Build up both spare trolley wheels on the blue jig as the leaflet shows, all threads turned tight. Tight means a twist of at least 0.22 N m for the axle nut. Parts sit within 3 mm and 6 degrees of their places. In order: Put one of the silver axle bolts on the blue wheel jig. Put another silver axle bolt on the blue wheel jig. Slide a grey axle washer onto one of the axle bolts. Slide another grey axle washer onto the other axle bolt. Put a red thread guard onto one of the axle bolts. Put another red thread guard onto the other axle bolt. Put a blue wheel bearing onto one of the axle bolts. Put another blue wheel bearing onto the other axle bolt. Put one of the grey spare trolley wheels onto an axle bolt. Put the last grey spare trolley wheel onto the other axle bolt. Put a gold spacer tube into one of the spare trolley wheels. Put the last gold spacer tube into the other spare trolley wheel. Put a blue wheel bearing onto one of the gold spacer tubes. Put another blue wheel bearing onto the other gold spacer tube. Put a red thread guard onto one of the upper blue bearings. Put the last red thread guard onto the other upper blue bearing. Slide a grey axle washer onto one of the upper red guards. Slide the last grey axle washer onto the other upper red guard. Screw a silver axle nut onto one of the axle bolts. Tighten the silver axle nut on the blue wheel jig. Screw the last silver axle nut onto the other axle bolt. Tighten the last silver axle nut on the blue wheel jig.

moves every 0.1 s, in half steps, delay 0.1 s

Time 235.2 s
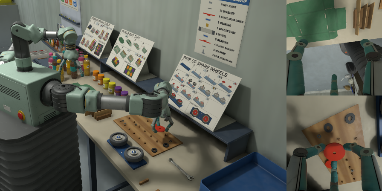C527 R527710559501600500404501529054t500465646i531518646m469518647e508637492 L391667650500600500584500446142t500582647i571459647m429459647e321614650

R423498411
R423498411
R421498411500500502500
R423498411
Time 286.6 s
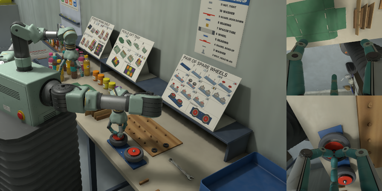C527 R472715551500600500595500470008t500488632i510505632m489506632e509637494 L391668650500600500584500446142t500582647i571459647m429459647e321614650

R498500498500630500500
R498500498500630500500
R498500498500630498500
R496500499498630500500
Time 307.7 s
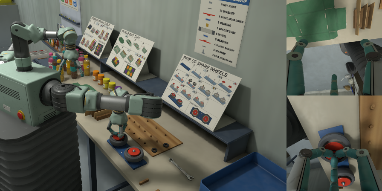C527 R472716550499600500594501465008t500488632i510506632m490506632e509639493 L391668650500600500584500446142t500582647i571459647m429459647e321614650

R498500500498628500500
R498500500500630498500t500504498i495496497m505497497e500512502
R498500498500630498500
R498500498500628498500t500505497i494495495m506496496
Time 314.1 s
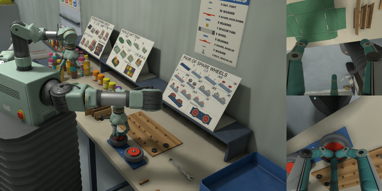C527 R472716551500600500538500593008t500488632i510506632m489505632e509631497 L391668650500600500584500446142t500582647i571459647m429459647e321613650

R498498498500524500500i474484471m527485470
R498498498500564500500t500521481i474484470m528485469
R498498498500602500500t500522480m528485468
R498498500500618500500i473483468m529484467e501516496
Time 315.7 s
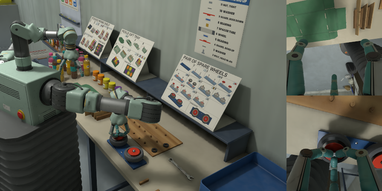C527 R472717550499600500521500402007t500489632i510507632m489506633e508642492 L391668650500600500584500446142t500582647i571459647m429459647e321613650

R496498499500624498500i473482467m530484465
R496498499498622498500e501512504
R496498499500608500500
R498498500500582500500
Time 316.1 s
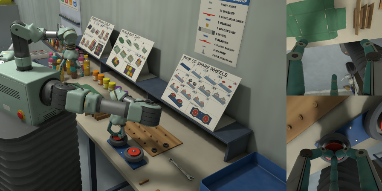C527 R472717550500600500440500420007t500489632i510507632m489506633e508646492 L391668650500600500584500446142t500582647i571459647m429459647e321614650

R498498498500560500500
R498498500500548500500
R498498500500546500500
R498498500500546500500
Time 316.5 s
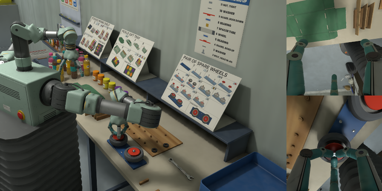C527 R472717550500600500418500443007t500489632i510507632m489506633e508647491 L391668650500600500584500446142t500582647i571459647m429459647e321613650

R498498500500546500500
R498498500500546500500
R498498500500546500500
R498498500500546500500
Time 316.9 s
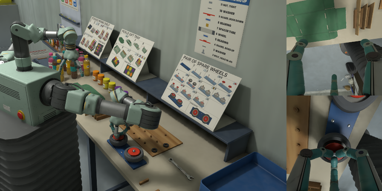C527 R472717550500600500405500468007t500489632i510507632m490506633e507648491 L391668650500600500584500446142t500582647i571459647m429459647e321613650

R498498500500490500500
hold
hold
hold
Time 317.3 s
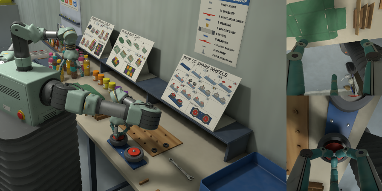C527 R472717551499600500405499468007t500489632i510507632m489506633e507649490 L391668650500600500584500446142t500582647i571459647m429459647e321614650

hold
R498498498500510500500
R498498498500520500500
R498498498500528500500
R498498500500530500500
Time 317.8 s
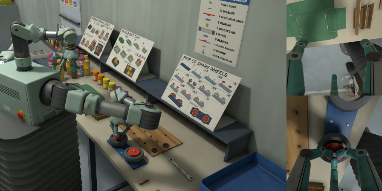C527 R472717550499600500404499472007t500489632i510506632m489506633e507649490 L391668650500600500584500446142t500582647i571459647m429459647e321614650

R498498500500530500500
R498498500500528500500
R498498500500522498500
R498498500500518498500i473481466m529484464
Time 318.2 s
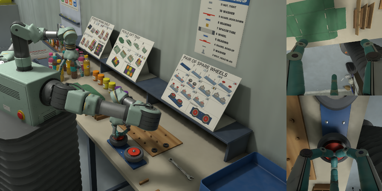C527 R472717550499600500401499490007t500489632i510506632m490506633e507650490 L391668650500600500584500446142t500582647i571459647m429459647e321614650

R498498500500514500500
R498498500500512500500
R498498500500510500500
R498498500500510500500
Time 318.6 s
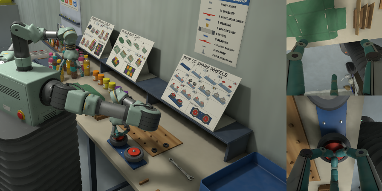C527 R472716550500600500400499499008t500489633i511506633m490506633e507650490 L391668650500600500584500446142t500582647i571459647m429459647e321614650

R498498500500512500500
R498498500500512500500
R498498500500512500500
R498498500500512500500
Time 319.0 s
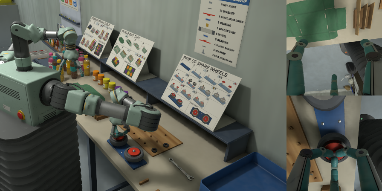C527 R472716550500600500400500505008t500488633i511506633m490506633e507651490 L391668650500600500584500446142t500582647i571459647m429459647e321614650

R498498500500512500500
R498498500500510500500
R498498498502508500500
hold
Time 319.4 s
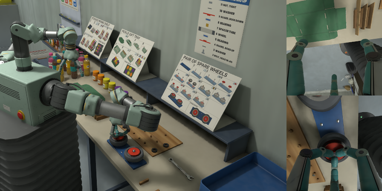C527 R472716551499600499401499510008t500488633i511506633m490507633e507651490 L391668650500600500584500446142t500582647i571459647m429459647e321614650

hold
hold
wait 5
Rt500513490i482489485m517490484
Rt500500499i499500500m501500500
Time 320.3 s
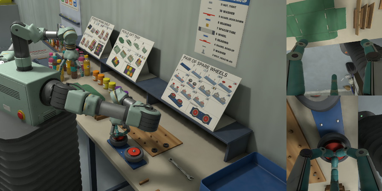C527 R472716550499600500401499512008t500488633i511506633m490507633e507651490 L391668650500600500584500446142t500582647i571459647m429459647e321613650

Rt500498500i501500500m499501500
Rt500497500i502501500m497501500
Rt500496500i503503500m496501500
Rt500493500i506504500m493503500
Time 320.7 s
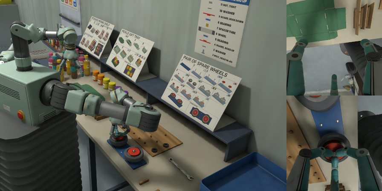C527 R472716550499600500401499512010t500487632i512506633m490508633e507651490 L391668650500600500584500446142t500582647i571459647m429459647e321613650

R498498500t500495500i504503500
Rm496502500
Rm499500500
hold
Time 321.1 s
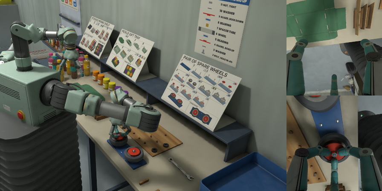C527 R472717550499600500401499513023t500481633i517509633m483510633e507651489 L391668650500600500584500446142t500582647i571459647m429459647e321614650

R498492500
R498482500
R499474510
R502470529500498500500
R505476557498496500500
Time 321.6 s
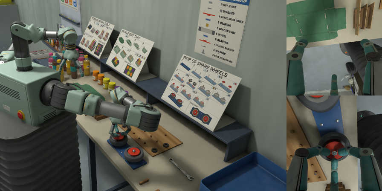C527 R472714551499600500401499512023t500480633i517509633m483510633e507650490 L391668650500600500584500446142t500582647i571459647m429459647e321613650

R509484584500494498500
R511494600500494498500e503500597
R512496607500494498500e499500599
R512496607500494500500
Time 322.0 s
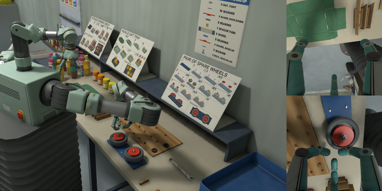C527 R474712564500600500400500509023t500480633i517509633m483510633e508650503 L391668650500600500584500446142t500582647i571459647m429459647e321614650

R512496607500494500500
R512506605
R511520600502496498500
R509536586502494498500
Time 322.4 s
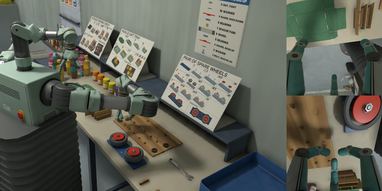C527 R476712584499600499400499506023t500480633i517509633m483510633e506650520 L391668650500600500584500446142t500582647i571459647m429459647e321613650

R506548563502494498500
R505546539500494498500
R503536521
R501522510
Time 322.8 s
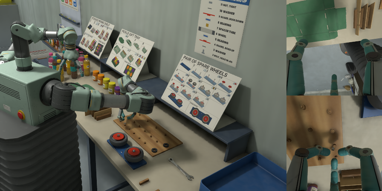C527 R478720597500600499400500503023t500480633i517509633m483510633e502655531 L391668651500600500584500446142t500582647i571459647m429459647e321613650

R499510504502498500500
hold
hold
hold
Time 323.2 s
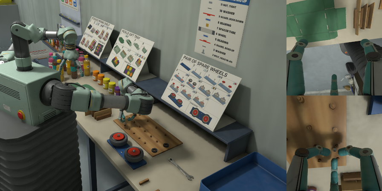C527 R478723599500600500400500501023t500480633i517509633m483510633e502657533 L391668650500600500584500446142t500582647i571459647m429459647e321613650

R498496500492490501500
R498498502486478502500
R497498506479470503500
R497498506477468503500
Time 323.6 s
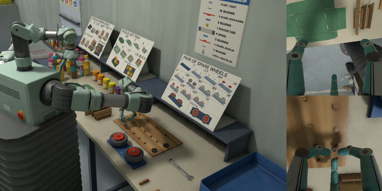C527 R478723599499600494400499493023t500480633i517509633m483510633e501655535 L391668650500600500584500446142t500582647i571459647m429459647e321613650

R497496508477468503500
R495498505477466503500
R496498503477468503500
R496498503477468503500
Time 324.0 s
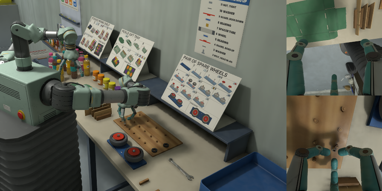C527 R478723600500598480404494473023t500480633i517509633m483510633e498652544 L391668651500600500584500446142t500582647i571459647m429459647e321613650

R497498506479468503500
R497500506479468503500
R496500503477468503500
R496500503477468503500
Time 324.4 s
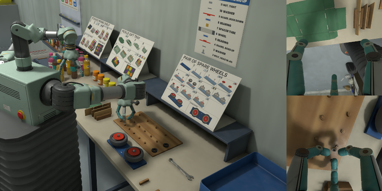C527 R477723601503594465413486454023t500480633i517509633m483510633e492648555 L391668650500600500584500446142t500582647i571459647m429459647e321613650

R496498503477468503500
R496500503479470503500
R498506498486478502500
R501514490
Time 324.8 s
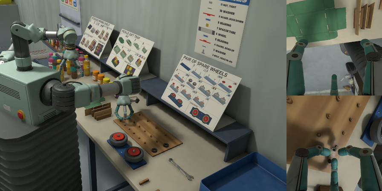C527 R477724602508589455422478442023t500480633i517509633m483510633e487646562 L391668651500600500584500446142t500582647i571459647m429459647e321613650

R502522484
R502522484
R502516488
R501508492
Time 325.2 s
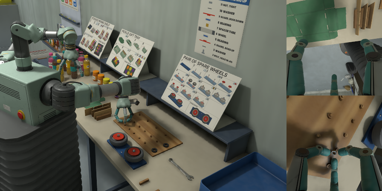C527 R478728599509588454424477440023t500480633i517509633m483510633e486648562 L391668650500600500584500446142t500582647i571459647m429459647e321613650

hold
hold
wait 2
Rt500505500i495498500m505497500
hold
